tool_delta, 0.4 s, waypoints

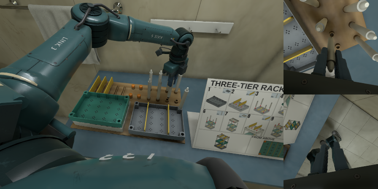R 390 298 50, 0 100 1, 58 1 -81, 14. L 143 398 449, 0 100 0, 74 0 68, 15. Base. Head 29 47. Camera 552, 0 73 68, 100 0 0

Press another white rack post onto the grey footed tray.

R500500500 L440443435501500490485 B500500500 E500500
